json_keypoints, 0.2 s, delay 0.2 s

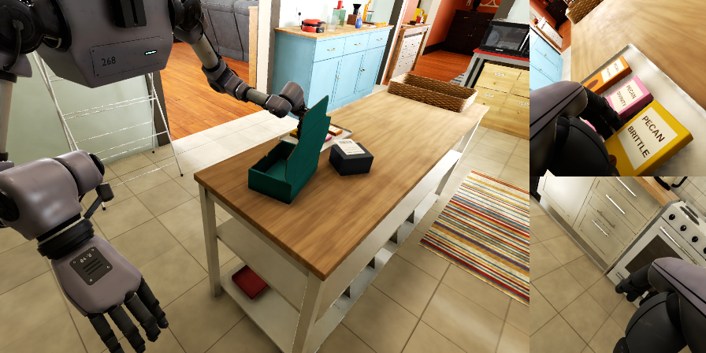R 462 -366 157, 0 0 -100, 100 0 0, 96, tips 15 -12 123, 26 105 124, 5 106 125, -16 106 122, -40 102 103. L 355 556 46, 0 0 -100, -19 -98 0, 51, tips 15 -11 125, 23 -79 125, 5 -76 126, -13 -75 121, -34 -73 109. Base. Camera 749 -470 592, -40 71 -58, 85 52 5
{"right": {"points": [462.5, -366.1, 276.9, 404.5, -366.1, 156.9, 520.5, -366.1, 156.9], "thumb": [15.0, -12.0, 123.1], "index": [25.9, 105.4, 124.4], "middle": [5.0, 106.3, 125.3], "ring": [-16.1, 106.2, 121.7], "little": [-39.7, 102.0, 103.2]}, "left": {"points": [355.3, 556.3, 166.0, 348.3, 521.2, 46.1, 361.9, 591.1, 46.0], "thumb": [15.4, -11.4, 124.6], "index": [23.4, -78.7, 125.5], "middle": [5.0, -76.5, 125.6], "ring": [-13.3, -75.1, 121.3], "little": [-33.5, -73.1, 109.4]}, "base": [0.0, 0.0, 0.000]}

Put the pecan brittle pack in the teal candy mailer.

{"right": {"points": [462.2, -365.9, 276.8, 404.2, -366.0, 156.8, 520.2, -365.9, 156.8]}, "left": {"points": [361.1, 512.8, 214.0, 348.4, 488.1, 93.9, 373.8, 538.3, 94.1], "thumb": [15.5, -29.8, 122.5], "index": [22.6, -72.1, 124.7], "middle": [5.0, -66.7, 122.8], "ring": [-13.5, -72.2, 121.2], "little": [-33.3, -72.9, 109.4]}, "base": [0.0, 0.1, 0.000]}
